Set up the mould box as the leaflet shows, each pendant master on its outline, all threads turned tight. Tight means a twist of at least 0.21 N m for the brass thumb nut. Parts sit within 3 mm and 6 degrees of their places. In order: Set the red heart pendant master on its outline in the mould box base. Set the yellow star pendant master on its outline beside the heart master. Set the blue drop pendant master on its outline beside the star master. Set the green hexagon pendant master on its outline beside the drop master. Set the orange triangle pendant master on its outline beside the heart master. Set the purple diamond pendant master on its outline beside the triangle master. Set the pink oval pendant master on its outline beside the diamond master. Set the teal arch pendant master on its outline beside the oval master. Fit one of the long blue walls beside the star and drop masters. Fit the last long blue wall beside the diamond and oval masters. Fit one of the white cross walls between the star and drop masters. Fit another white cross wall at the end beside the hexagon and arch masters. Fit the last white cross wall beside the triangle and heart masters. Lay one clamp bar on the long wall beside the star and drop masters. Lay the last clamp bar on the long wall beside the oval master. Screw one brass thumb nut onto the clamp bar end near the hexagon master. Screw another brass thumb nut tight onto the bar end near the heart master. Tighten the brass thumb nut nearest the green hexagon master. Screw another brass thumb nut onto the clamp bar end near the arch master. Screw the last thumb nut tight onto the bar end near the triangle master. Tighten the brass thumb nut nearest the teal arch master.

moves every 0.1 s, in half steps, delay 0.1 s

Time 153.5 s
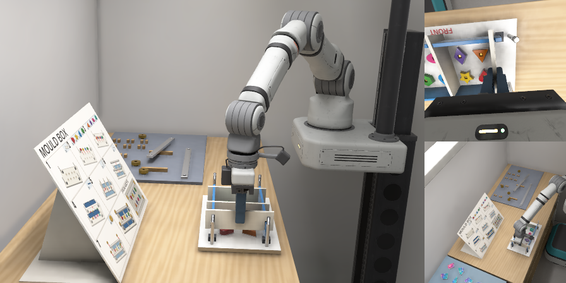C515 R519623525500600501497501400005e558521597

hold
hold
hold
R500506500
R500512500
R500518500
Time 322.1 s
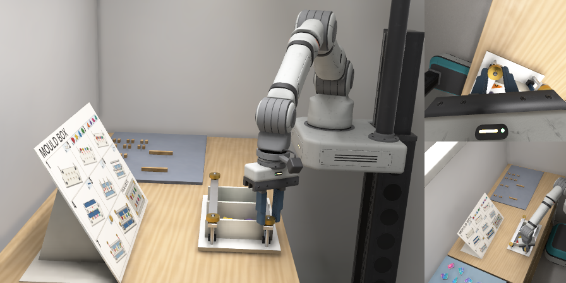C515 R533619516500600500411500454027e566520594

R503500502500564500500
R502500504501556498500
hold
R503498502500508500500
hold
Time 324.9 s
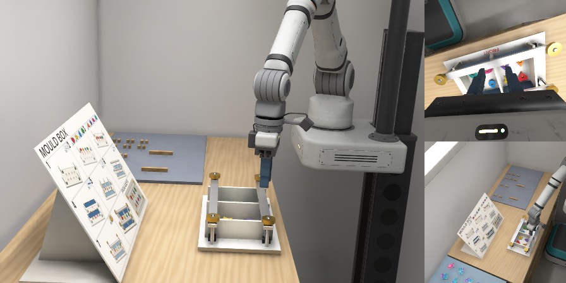C515 R535609553500600500495500400039e568490616

R503500578501400498500
R503500578501400498500
R503500578501400498500
R501500584502402501500
R503506588502406501500
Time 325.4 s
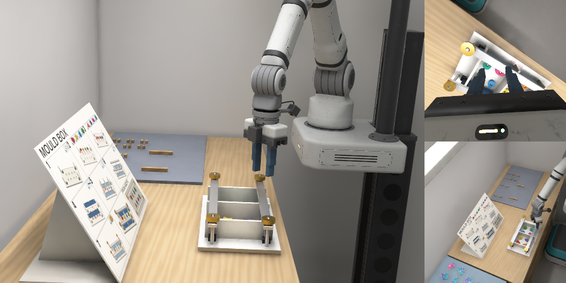C515 R535609572500600500572500431039e569481626

R503528578500430500500
R504548561500458500500
R500552536500482500500
R501538516502492501461
R500520503
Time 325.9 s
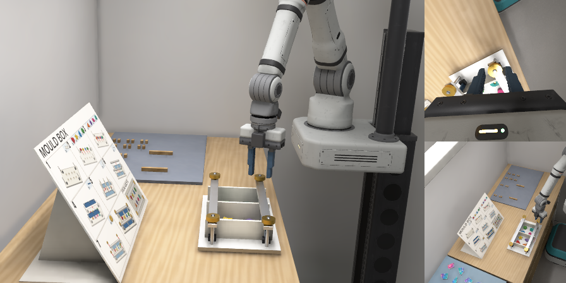C515 R535617585500600500592500460039e566481629

hold
R500500497500502500500
hold
hold
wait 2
R500500500500544500500
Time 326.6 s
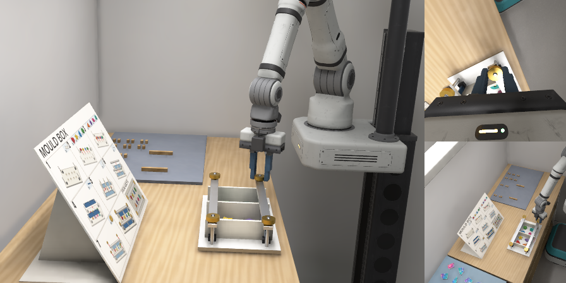C515 R536619586500600501592500460027e566482628

R500500500500588500500
R500500500500612500500
R500500500500614500500
R500500500500614500500
R500500500500616500500
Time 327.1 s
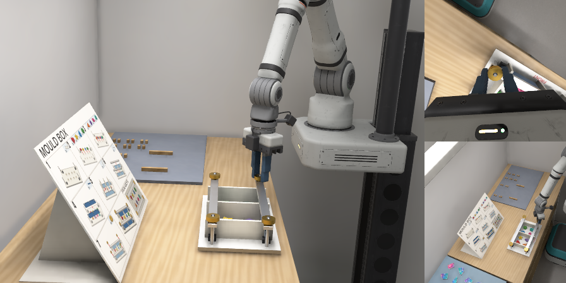C515 R536619585500600501548501412027e566482627

R500500500500616500500
R500498500500614500500
R500498500500614500500
R500498500500616500500
R499498502500616500500
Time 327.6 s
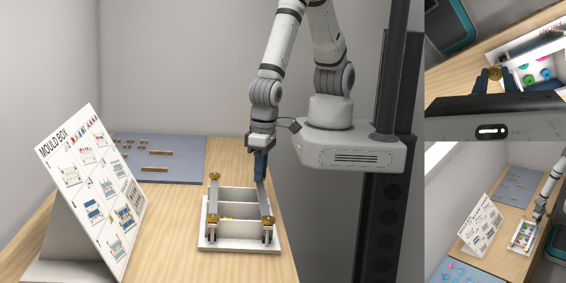C515 R536619585500600501446501416027e565482627

R499498502500610500500
R500500500500574500500
hold
R500500500500508500500
hold
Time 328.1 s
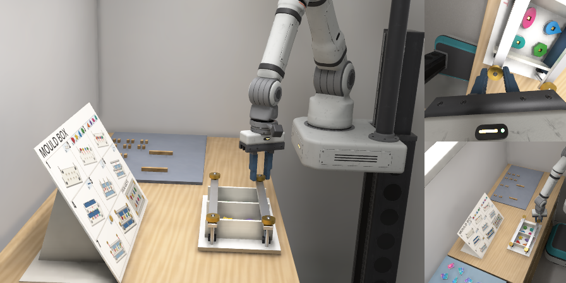C515 R536619585500600501407501463029e565482627

hold
R500500500500534500500
R500500500500564500500
R500500500500556500500
hold
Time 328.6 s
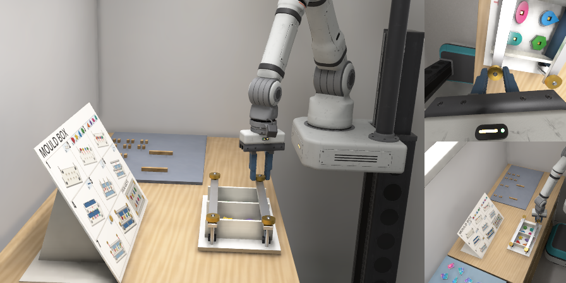C515 R536619585501600501401501484028e565482628

hold
hold
R500500500500538500500
R500500500500566500500
R500500500500558500500
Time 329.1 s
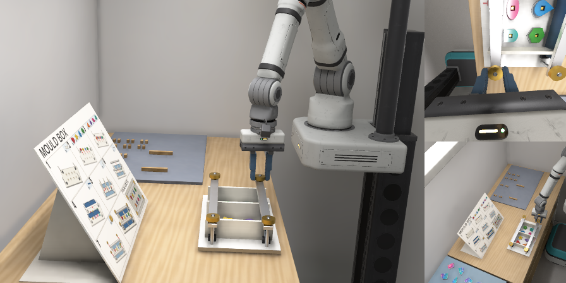C515 R536619585500600501400500500028e565482628

hold
hold
hold
R500500500502502501510
hold
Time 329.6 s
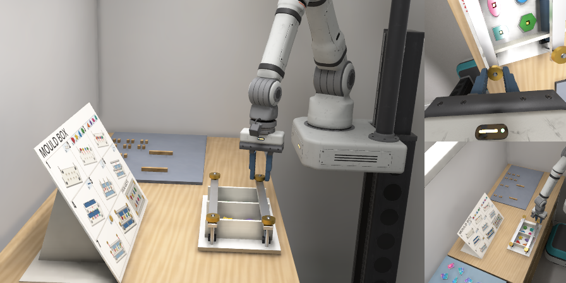C515 R536619585500600500403500524029e565482628

hold
hold
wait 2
R502484501
R502468501
R502442501
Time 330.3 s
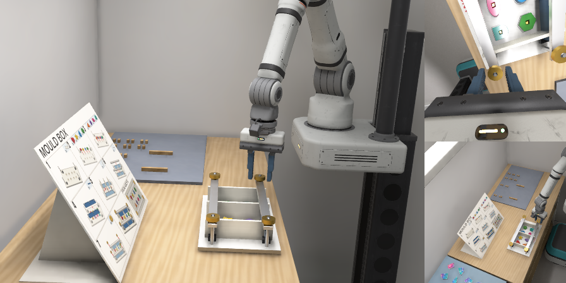C515 R536618585500600501403500525039e566482628

R504422505498500499521
R511406516
R521404531
R535420550
R545444560
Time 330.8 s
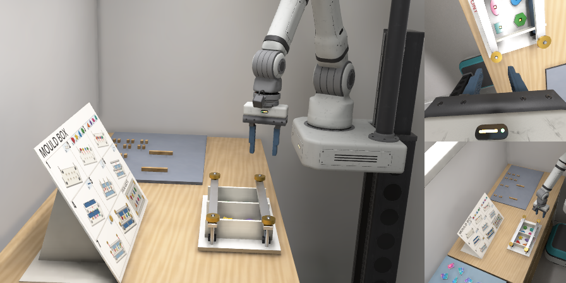C515 R538599588500600500403500525053e574472640

R540470556
R528488539
R514498518
R505500506
hold
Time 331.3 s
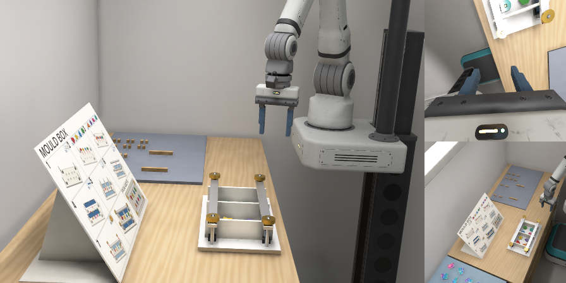C515 R546591599500600500403500525060e583466653

hold
hold
hold
hold
hold
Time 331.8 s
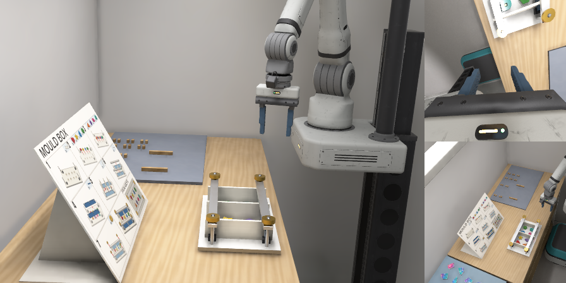C515 R546591600500600500403500525060e583466653

hold
hold
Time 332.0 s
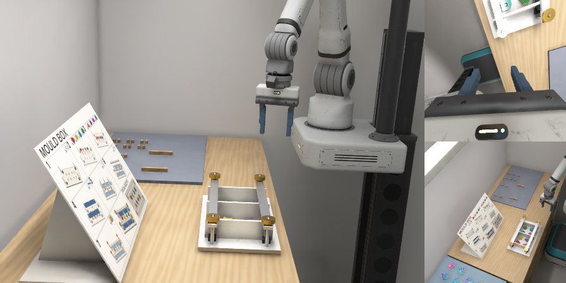C515 R546591600500600500403500525060e583466653

hold
hold
hold
hold
R500500500
done
